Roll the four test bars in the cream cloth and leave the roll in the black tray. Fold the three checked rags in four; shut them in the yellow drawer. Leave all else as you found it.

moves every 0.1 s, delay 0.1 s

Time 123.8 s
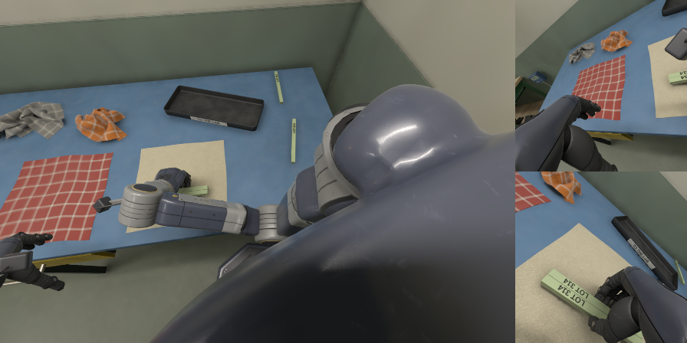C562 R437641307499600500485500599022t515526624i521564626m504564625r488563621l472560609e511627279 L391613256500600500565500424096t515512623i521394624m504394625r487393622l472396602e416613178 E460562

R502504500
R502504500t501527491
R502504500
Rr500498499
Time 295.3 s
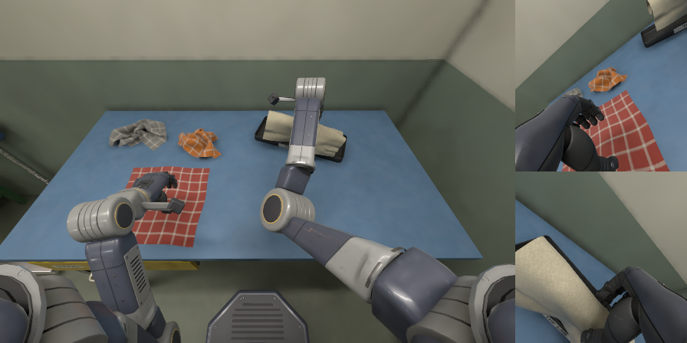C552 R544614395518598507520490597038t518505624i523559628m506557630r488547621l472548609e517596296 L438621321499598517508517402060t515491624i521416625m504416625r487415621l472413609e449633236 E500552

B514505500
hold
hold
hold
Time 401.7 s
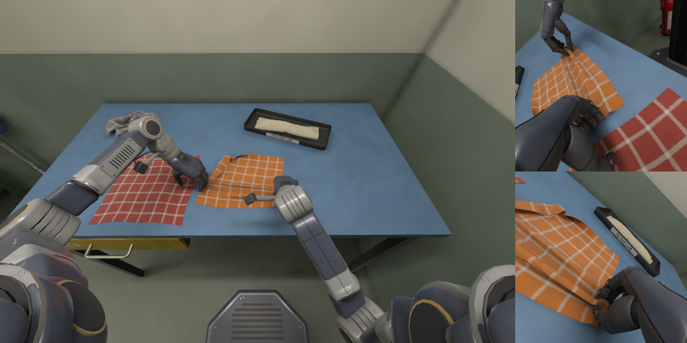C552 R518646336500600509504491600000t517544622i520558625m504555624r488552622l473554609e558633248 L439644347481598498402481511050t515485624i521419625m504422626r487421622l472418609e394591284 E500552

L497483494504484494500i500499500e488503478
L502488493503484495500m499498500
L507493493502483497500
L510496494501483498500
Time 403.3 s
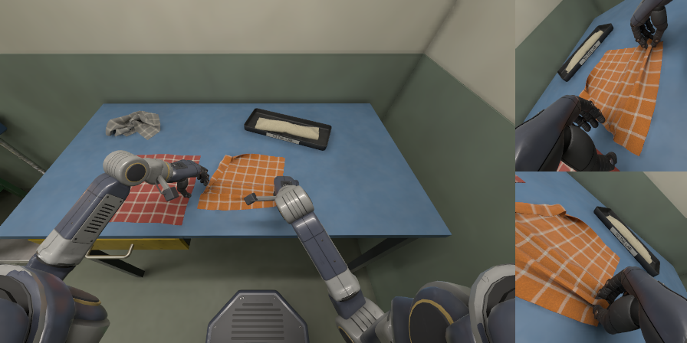C552 R518646335500600509504491600000t517544622i520558625m504555624r488552622l473554609e558633248 L451634337501600502438502422049t515485624i521421625m504421625r487420622l472418609e393608255 E500552

Le499500500
hold
hold
L503501500500494500500
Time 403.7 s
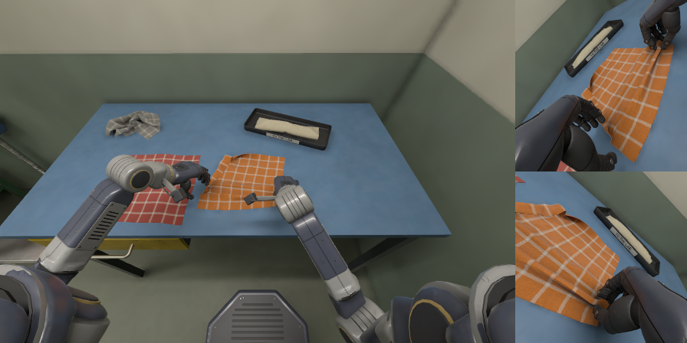C552 R518646336500600509504491600000t517544622i520558625m504555624r488552622l473554609e558633248 L452634337502600503444503417049t515485624i521421625m504421625r487420622l472418609e394609254 E500552

L506503500500488500500t500501500i500499500r500499500
L508504500500486500500
L507505501500486500500
L506505501500487500500
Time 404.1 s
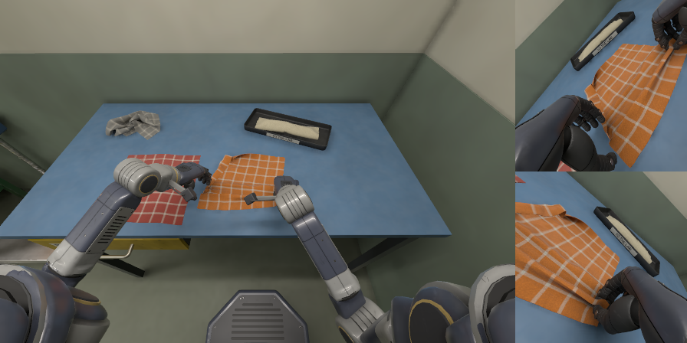C552 R518646336500600509504491600000t517544622i520558625m504555624r488552622l473554609e558633248 L454635337501600503457503410050t515486624i521421625m504421625r487420622l472418609e397612254 E500552

L505506500500486500500m500499500l500499500
L505506500500486500500
L504506500500486501500
L503507499500486501500e510507503
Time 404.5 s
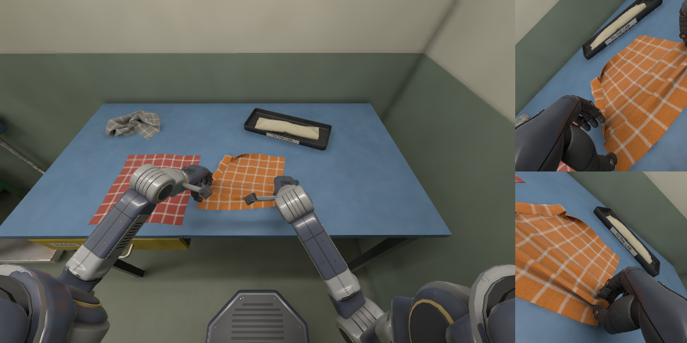C552 R518646336500600509504491600000t517544622i520558625m504555624r488552622l473554609e558633248 L456638338501600503477503403051t515486624i521420625m504420625r487420622l472417610e403617255 E500552

L503507499500487500500
L502508499500492500500
L502509499
L501509499
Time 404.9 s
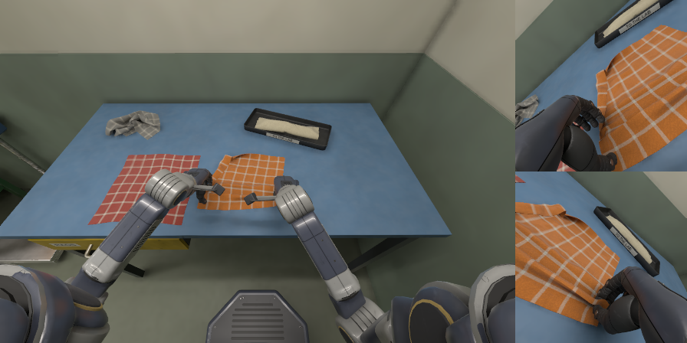C552 R518646335500600509504491600000t517544622i520558625m504555624r488552622l473554609e558633248 L457641338500600503495503400051t515486624i521420625m504420625r487420622l472417609e407620255 E500552

L500509499
L500510499
L501510499
L501506499
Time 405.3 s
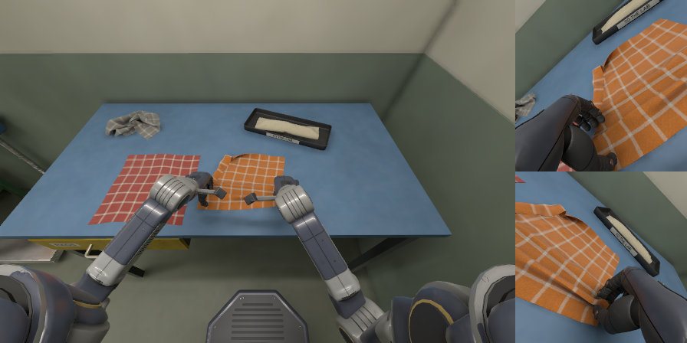C552 R518646336500600509504491600000t517544622i520558625m504555624r488552622l473554609e558633248 L457646338500600503495503400051t515486624i521420625m504420625r487420622l472417609e408621253 E500552

hold
Lt500501501
hold
Lr500503500l500503500
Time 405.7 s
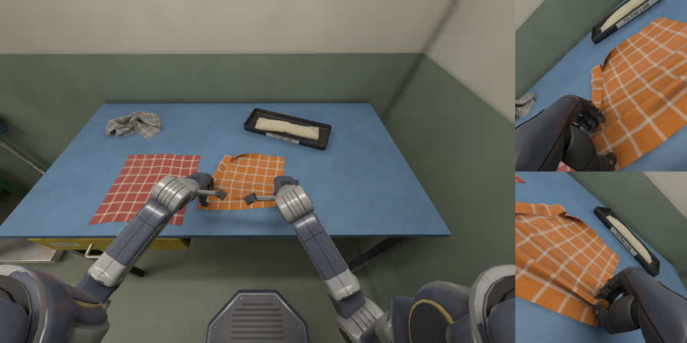C552 R518646336500600509504491600000t517544622i520558625m504555624r488552622l473554609e558633248 L457646338500600503495503400051t515486624i521420625m504420625r487420622l472417609e408621253 E500552

L500504499t501493500i500503500m500502500r500506500l500506500
Lt501487498i500507499m500504499
Lt502482497i500509499m500505499
L499504500501500500500t502483497i500508499m500505499r500503500l500503500
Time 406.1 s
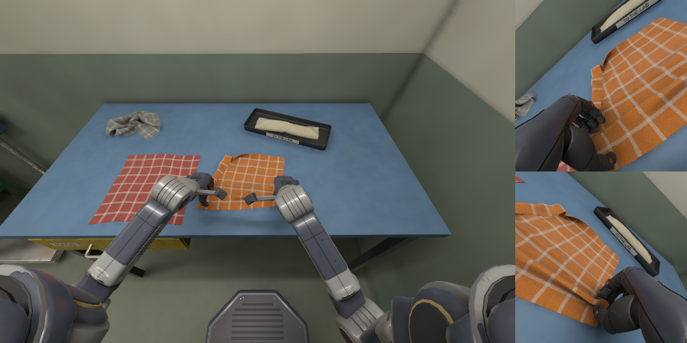C552 R518646336500600509504491600000t517544622i520558625m504555624r488552622l473554609e558633248 L457646338500600502495502400045t515482624i521424625m504422625r487425622l472422609e408621253 E500552

Lt501489498i500507499m500506500r500504500l500505500
Lt500493499i500506499m500506500r500505500l500505500
Lt500495500i500505500m500505501r500505500l500505500
L501502498501500500500t500496500i500504500m500504501r500505500l500504500
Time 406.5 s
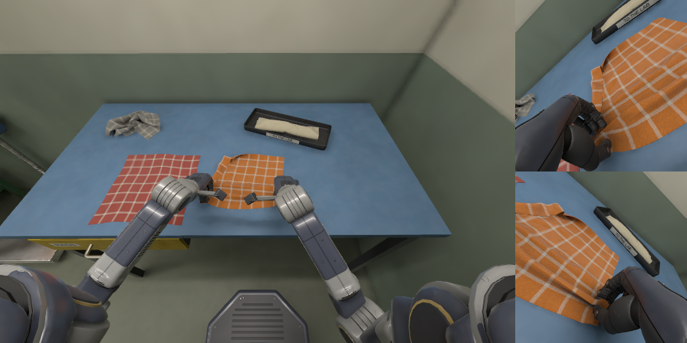C552 R518646336500600509504491600000t517544622i520558625m504555624r488552622l473554609e558633248 L457647338500600504495504400019t516465621i521433624m504429623r487429622l472427609e408622252 E500552

Lt500496500i500504500m500504501r500505500l500505500
Lt500496499i500504499m500504500r500505500l500505500
L500502499500500500500i500503500r500504500
Li500503500m500503500r500503500l500503500
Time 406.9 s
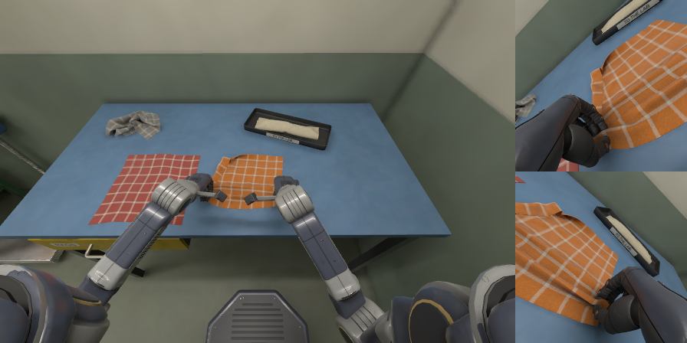C552 R518646336500600509504491600000t517544622i520558625m504555624r488552622l473554609e558633248 L457647338500600505495505400009t516460621i521438623m504434624r488435622l472433610e409622251 E500552

L500501498500500500500t500497500i500503500m500503501r500502500
L500501498501500500500t500496499i500504499r500502500l501502500
Lt500496499m500503500r500502500l501502500
Lt500495498i500504499m500503500r500503500l500503500
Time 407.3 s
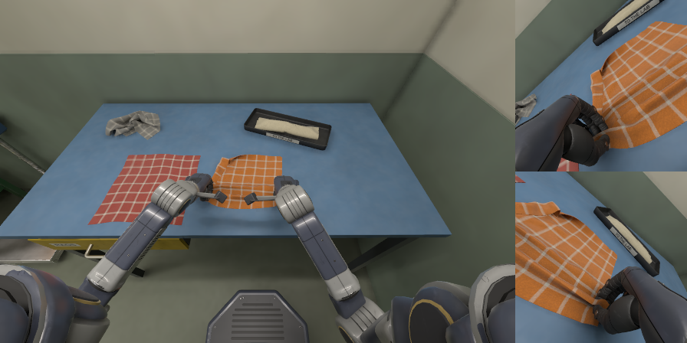C552 R518646336500600509504491600000t517544622i520558625m504555624r488552622l473554609e558633248 L457647338500600507495507400004t516458621i521441623m504437624r488439622l472436610e409622250 E500552

L500502498501500500500
hold
Lm500502500l500501500
L500501499500500499500t500495499
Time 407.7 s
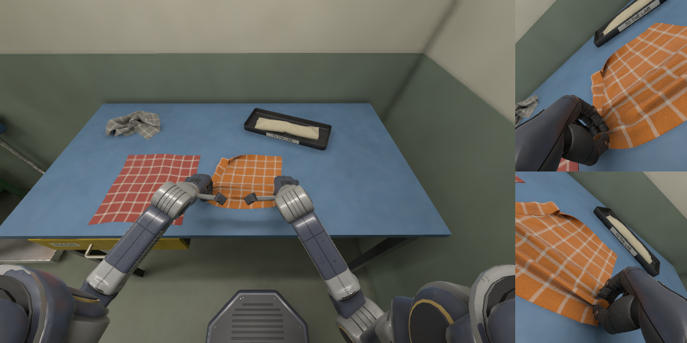C552 R518646336500600509504491600000t517544622i520558625m504555624r488552622l473554609e558633248 L457647338500600508495508400002t517457620i521442623m504439624r488442622l472439610e409622249 E500552

Li499504499
L500501499500500500500m500502500r500501500l500501500
Lt500495498i500505499
Lt500494498m500502500r500502500l500501500
Li500506499m500502500l500501500
Lm500503500
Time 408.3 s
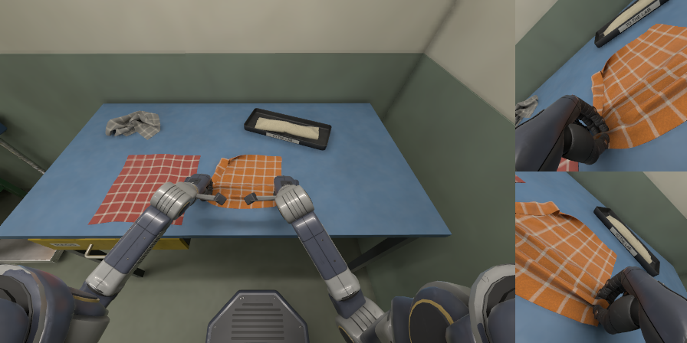C552 R518646336500600509504491600000t517544622i520558625m504555624r488552622l473554609e558633248 L457647338500600509495509401001t516457621i521442624m504440624r488443622l472441610e409622248 E500552

Lt500493498r500501500l500501500
Li499506498r500501500l500502500
Lt500492497m501503500
L500502498i500507498r500501500
Lt501492497m500504499r500501500
hold
R501496502 L501498501500500500500t500491496r500501500l501501500
R501491506501499500500 L502491504
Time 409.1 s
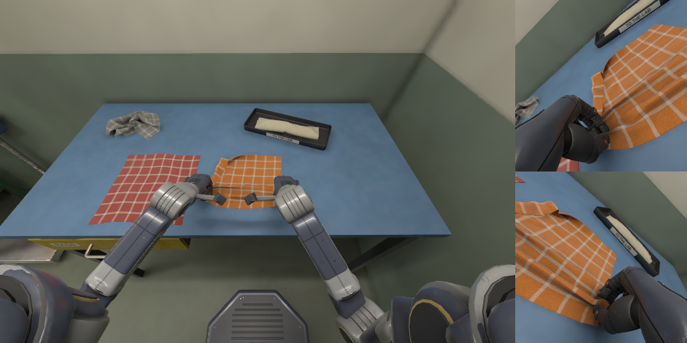C552 R518646336500600509504491600000t517544622i520558625m504555624r488552622l473554609e558633248 L457647338500600509495509401000t517457622i521443625m504442624r488445622l472443609e409622248 E500552

R502487508 L502484507i499507497
R503484509501499500500 L502480508501500500500
R502483509e508496521 L503479507t500491497
R502483508501499500500 L503479507501500500500
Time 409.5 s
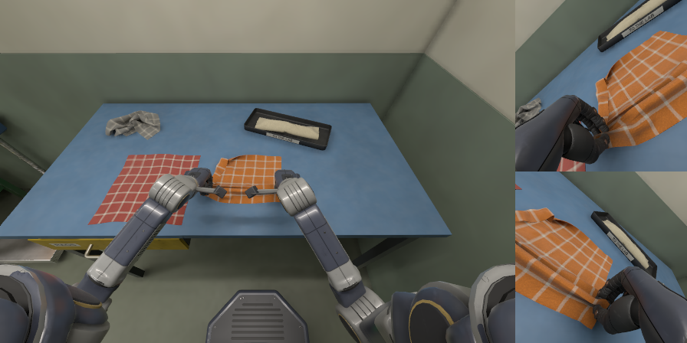C552 R519641339500600510502490599000t517544622i520558625m504555624r488552622l473554609e559632254 L457641341500600509495509401000t516457622i521443625m504442624r488446622l473444609e409621254 E500552

R503483508 L502479507502500500500
R503482508501499500500 L502479506
R503480507 L503478506i500508498e493489522
R503480507501499500500 L503477506501500500500e493487523
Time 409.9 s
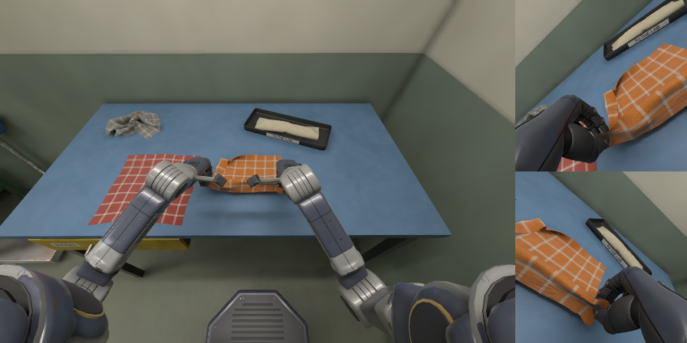C552 R520633343500599511501489599000t517544622i520558625m504555624r488552622l473554609e562630263 L458632344500599511495511401000t516457622i521442625m504442624r488446622l473444609e407619262 E500552

R503479507502499500500 L503476505502500500500t500491496m501504499r500501500
R503478506503499500500 L504476504503500500500i499508497l500501500
R503478505504499500500 L504475504504500500500t500490496
R504477505504499501500 L504474504504500500500i499508497
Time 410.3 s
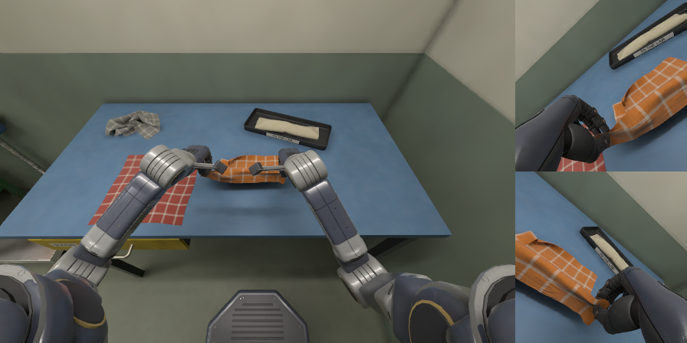C552 R521624347500599514500486599000t517544622i520558625m504555624r488552622l473554609e563628271 L460621347500599514495514401000t517457622i521443625m504443625r488447622l473444610e405614270 E500552

R504476505504499501500 L504474504503500500500
R504475505504499500500 L504474505503500500500e497486518
R504474505503499500500 L504473504504500499500e497485517
R505473505503500500500 L504472504504499499500
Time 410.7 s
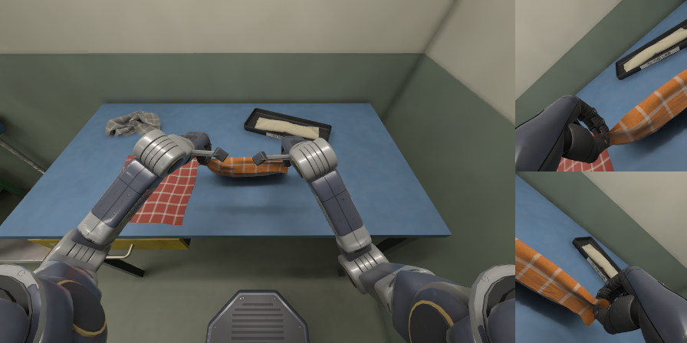C552 R522614350499598520498480598000t517544622i520558625m504555624r488552622l473554609e564625277 L461610350501598519495519402000t516457622i520443625m504443625r488447622l473445609e405608278 E500552

R505473504504499500500 L504472503504499500500
R505472504504499500500 L505471504504500500500
R505471504504499500500e505485520 L505470503504500500500
R505470504504499500500e505483521 L505469503504500500500
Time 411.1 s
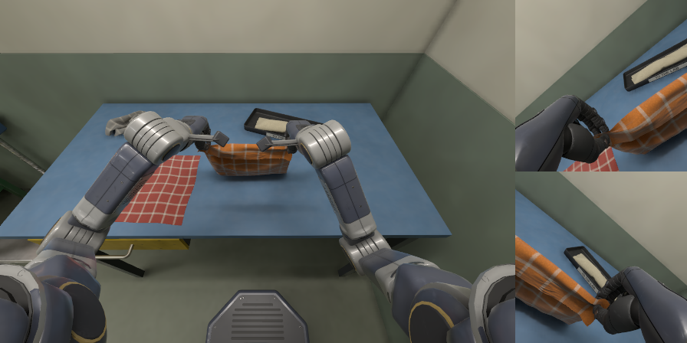C552 R524602352499597525497475597000t517544622i520558625m504555624r488552622l473554609e565620285 L463598352501597525496525403000t516457622i520443625m504443625r488447622l473445609e405602286 E500552

R506469504504500500500e503483520 L505468503504500500500
R505468503504499500500e502482519 L505468502503499500500
R506467503503499500500 L506468502503499500500
R506467503503499500500 L506467502504500500500
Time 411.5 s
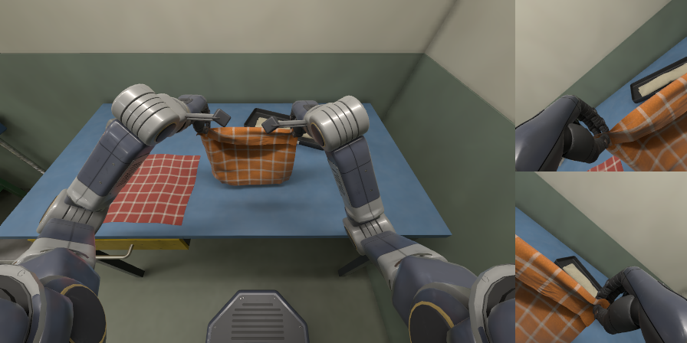C552 R527588355499595531496469595000t517544622i520558625m504555624r488552622l473554609e567612294 L465584354501595530497530405000t516457622i520443625m504443625r488447622l473445609e406593295 E500552

R504474502503499501500 L505474501503500500500e502482512
R502488500 L502488499502500500500
L500497499
hold
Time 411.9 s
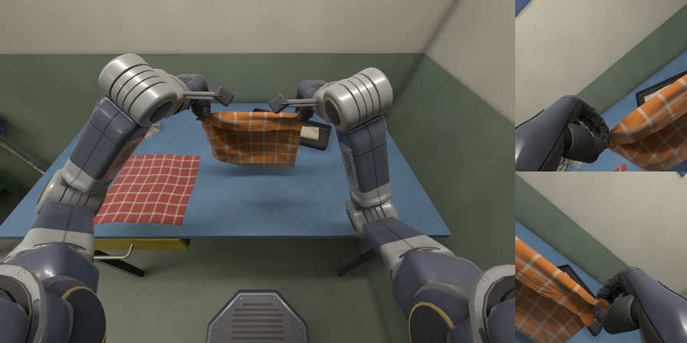C552 R528578356498594534495466594000t517544622i520558625m504555624r488552622l473554609e567606300 L467574355501594534497534406000t516457622i520443625m504443625r488447622l473445609e407586300 E500552

hold
hold
hold
hold
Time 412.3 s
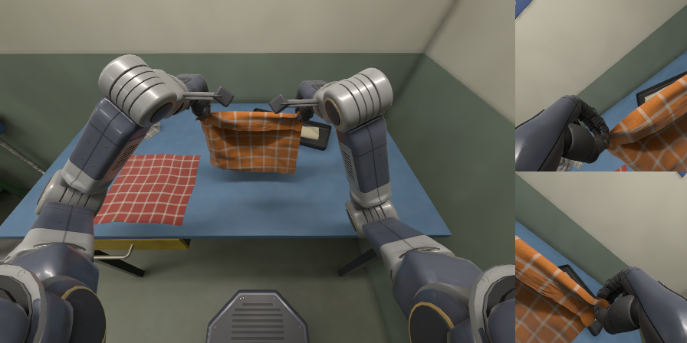C552 R528578356498594534495466594000t517544622i520558625m504555624r488552622l473554609e567606300 L467574355501594534497535406000t516457622i520443625m504443625r488447622l473445609e407586300 E500552

hold
hold
hold
hold
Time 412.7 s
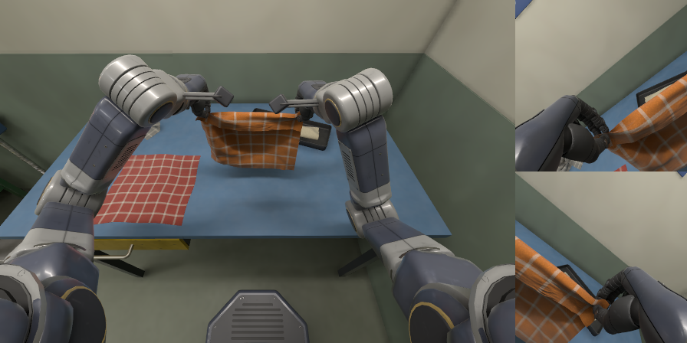C552 R528578356498594534495466594000t517544622i520558625m504555624r488552622l473554609e567606300 L467574355501594534497535406000t516457622i520443625m504443625r488447622l473445609e407586300 E500552

B494497500
B482491500
L502498496500500500500 B468484500
R504496492 B459480500
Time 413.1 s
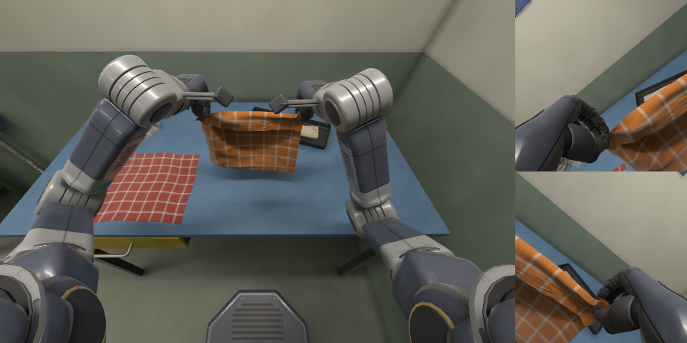C553 R528578355498594533495467594000t517544622i520558625m504555624r488552622l473554609e568605298 L467574354501594534497534406000t516457622i520443625m504443625r488447622l473445609e409586298 E500552

B457479499
B462482499
B474487500
B490495501
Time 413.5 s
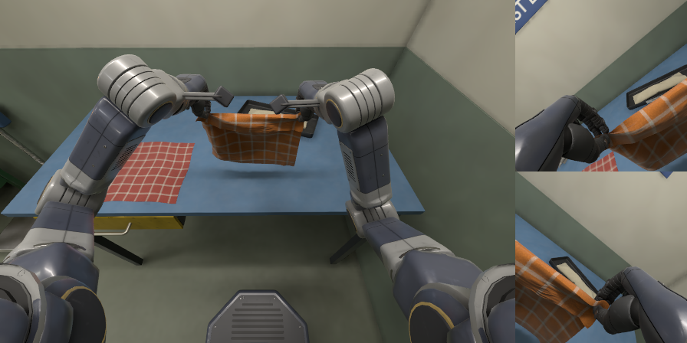C552 R528577356497594535495465594000t517544622i520558625m504555624r488552622l473554609e566606302 L467573355501594535497535406000t516457622i520443625m504443625r488447622l473445609e406586302 E500552

hold
hold
hold
hold
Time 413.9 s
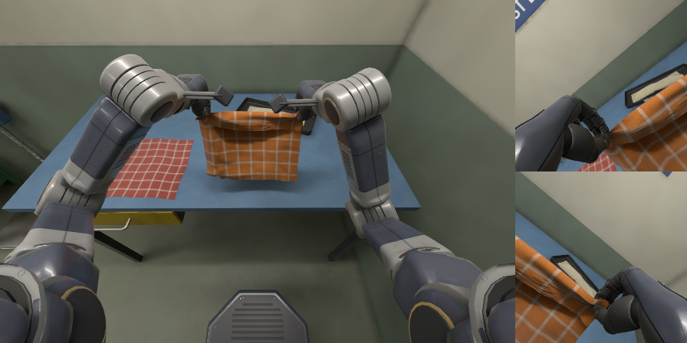C552 R528578356498594534495466594000t517544622i520558625m504555624r488552622l473554609e567606299 L467574355501594534497534406000t516457622i520443625m504443625r488447622l473445609e408586299 E500552

hold
hold
hold
hold
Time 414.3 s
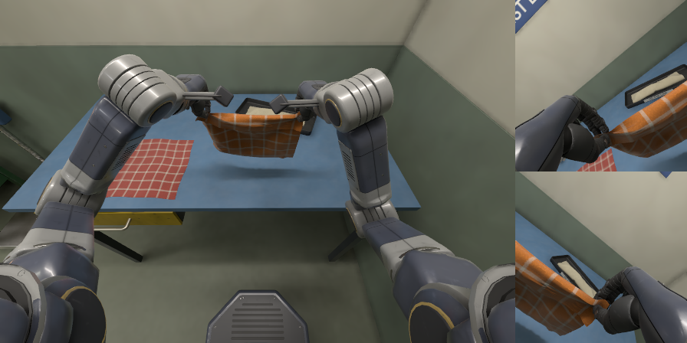C552 R528577356498594534495466594000t517544622i520558625m504555624r488552622l473554609e566606301 L467573355501594534497534406000t516457622i520443625m504443625r488447622l473445609e407586301 E500552

hold
hold
hold
hold
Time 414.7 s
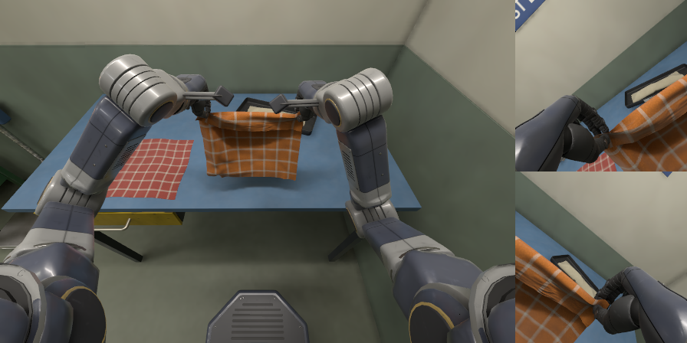C552 R528578356498594534495466594000t517544622i520558625m504555624r488552622l473554609e567606300 L467574355501594534497534406000t516457622i520443625m504443625r488447622l473445609e408586300 E500552

hold
hold
hold
hold
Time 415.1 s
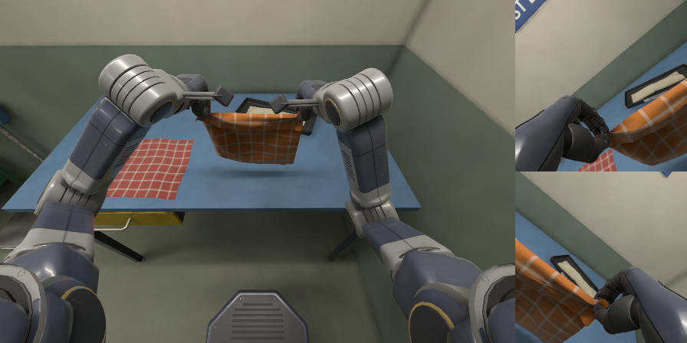C552 R528578356498594534495466594000t517544622i520558625m504555624r488552622l473554609e567606300 L467574355501594534497534406000t516457622i520443625m504443625r488447622l473445609e408586300 E500552

hold
hold
hold
hold
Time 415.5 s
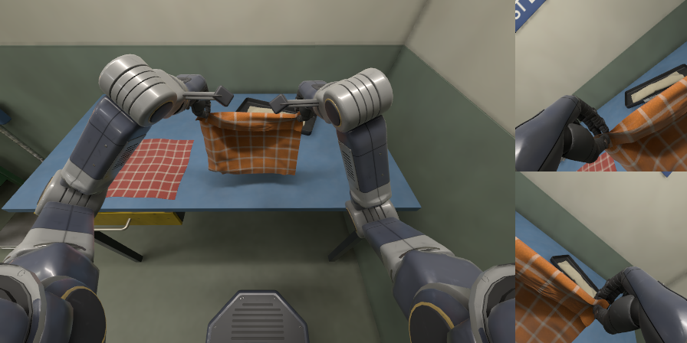C552 R528578356498594534495466594000t517544622i520558625m504555624r488552622l473554609e567606300 L467574355501594534497534406000t516457622i520443625m504443625r488447622l473445609e408586300 E500552

hold
hold
hold
hold
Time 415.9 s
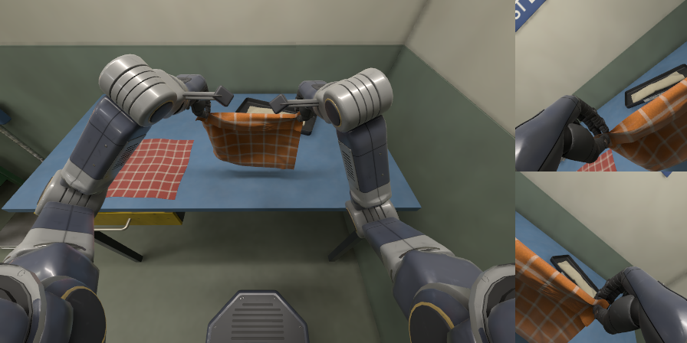C552 R528578356498594534495466594000t517544622i520558625m504555624r488552622l473554609e567606300 L467574355501594534497534406000t516457622i520443625m504443625r488447622l473445609e408586300 E500552

hold
hold
hold
hold
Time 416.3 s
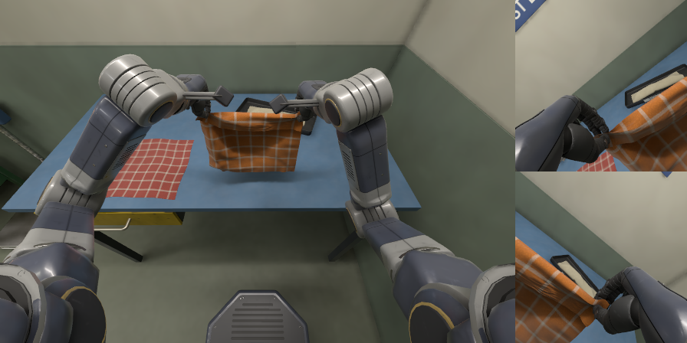C552 R528578356498594534495466594000t517544622i520558625m504555624r488552622l473554609e567606300 L467574355501594534497534406000t516457622i520443625m504443625r488447622l473445609e408586300 E500552

hold
hold
hold
hold
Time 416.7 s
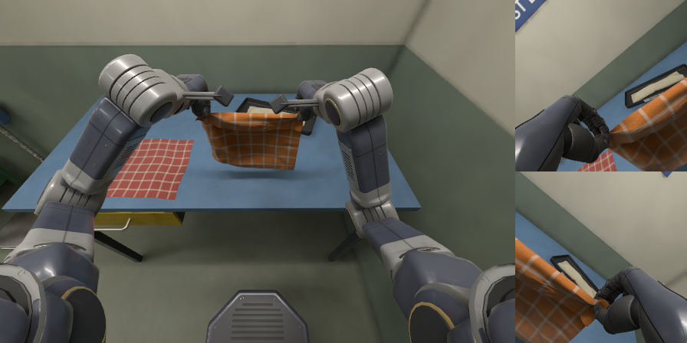C552 R528578356498594534495466594000t517544622i520558625m504555624r488552622l473554609e567606300 L467574355501594534497534406000t516457622i520443625m504443625r488447622l473445609e408586300 E500552

hold
hold
hold
hold
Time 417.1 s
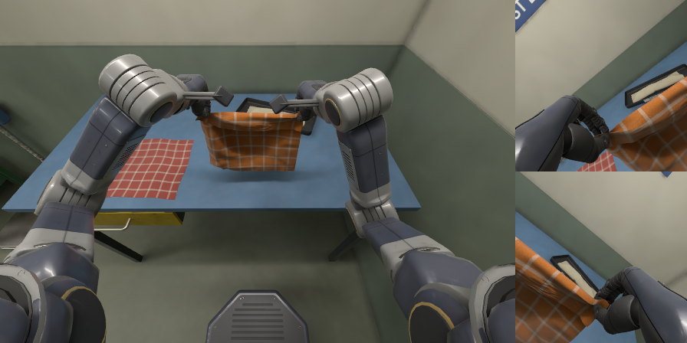C552 R528578356498594534495466594000t517544622i520558625m504555624r488552622l473554609e567606300 L467574355501594534497534406000t516457622i520443625m504443625r488447622l473445609e408586300 E500552

hold
hold
hold
hold
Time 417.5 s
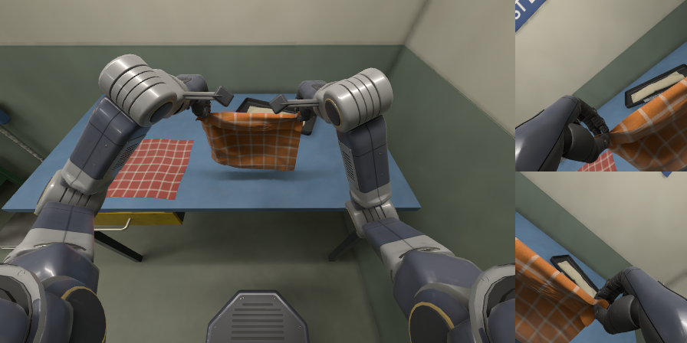C552 R528578356498594534495466594000t517544622i520558625m504555624r488552622l473554609e567606300 L467574355501594534497534406000t516457622i520443625m504443625r488447622l473445609e408586300 E500552

hold
hold
hold
hold
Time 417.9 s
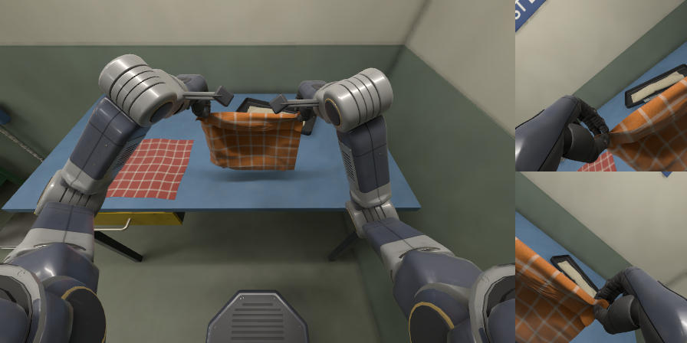C552 R528578356498594534495466594000t517544622i520558625m504555624r488552622l473554609e567606300 L467574355501594534497534406000t516457622i520443625m504443625r488447622l473445609e408586300 E500552

hold
hold
hold
hold
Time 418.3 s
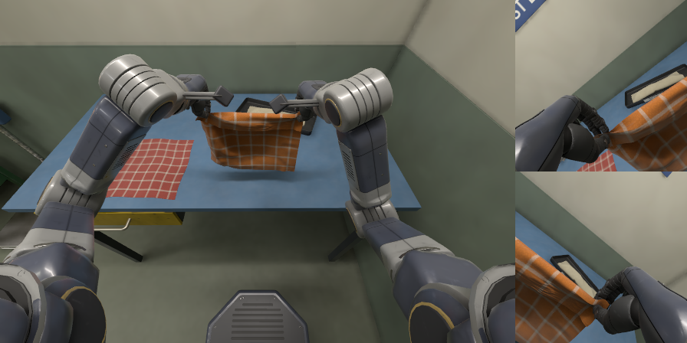C552 R528578356498594534495466594000t517544622i520558625m504555624r488552622l473554609e567606300 L467574355501594534497534406000t516457622i520443625m504443625r488447622l473445609e408586300 E500552

hold
hold
hold
hold
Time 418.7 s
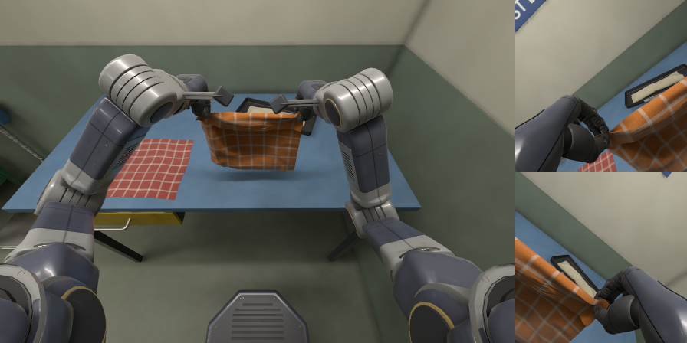C552 R528578356498594534495466594000t517544622i520558625m504555624r488552622l473554609e567606300 L467574355501594534497534406000t516457622i520443625m504443625r488447622l473445609e408586300 E500552

hold
hold
hold
hold
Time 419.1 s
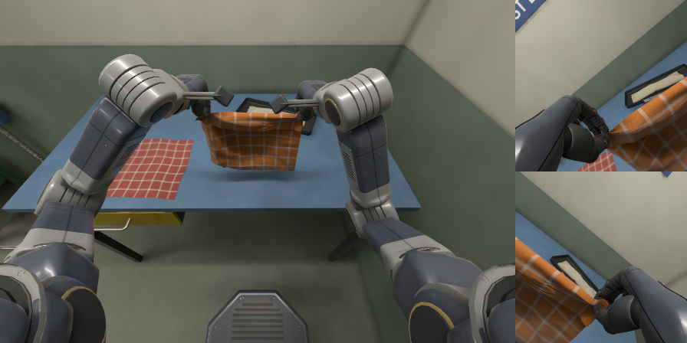C552 R528578356498594534495466594000t517544622i520558625m504555624r488552622l473554609e567606300 L467574355501594534497534406000t516457622i520443625m504443625r488447622l473445609e408586300 E500552

hold
hold
hold
hold
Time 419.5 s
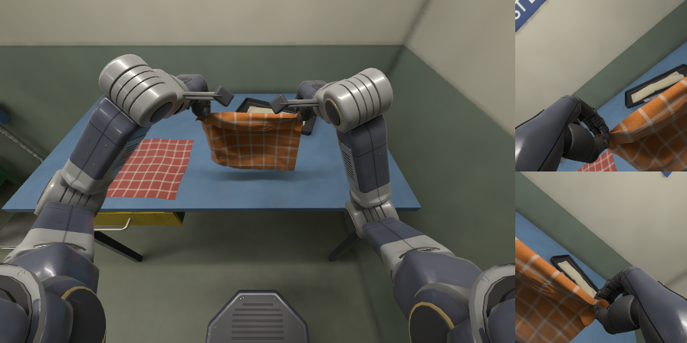C552 R528578356498594534495466594000t517544622i520558625m504555624r488552622l473554609e567606300 L467574355501594534497534406000t516457622i520443625m504443625r488447622l473445609e408586300 E500552

hold
hold
hold
hold
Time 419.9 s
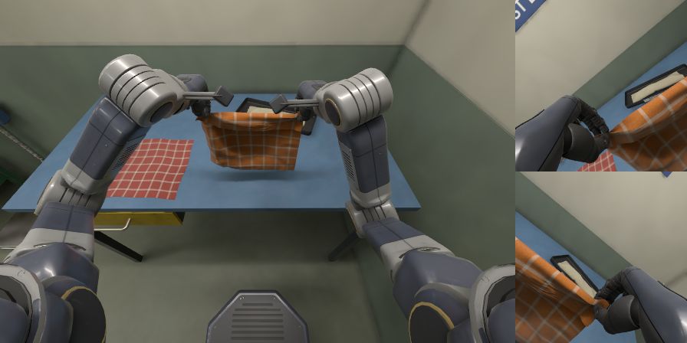C552 R528578356498594534495466594000t517544622i520558625m504555624r488552622l473554609e567606300 L467574355501594534497534406000t516457622i520443625m504443625r488447622l473445609e408586300 E500552

R501508485 L500508485
R501516472499501500500 L500517472499500500500
R501517470498501500500 L500519469498500500500
R501516475 L501518474498500500500
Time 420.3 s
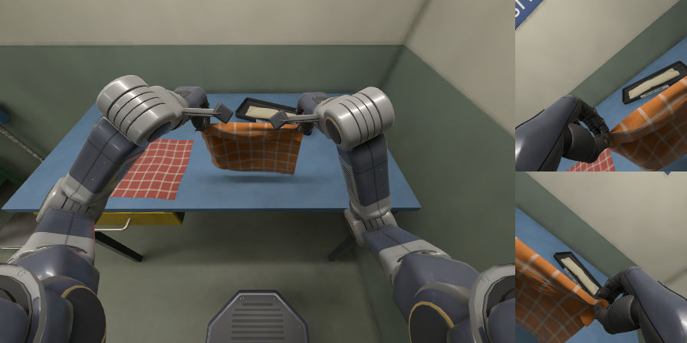C552 R528582348498594533496467594000t517544622i520558625m504555624r488552622l473554609e567609296 L467579347501594533497533406000t516457622i520443625m504443625r488447622l473445609e407589298 E500552

R501516481498501499500 L501517481498500500500
R501514486498501499500 L501516486498500500500e497509491
R501513490498500500500 L500514490498500500500
R501512494498500500500 L500512494498500500500
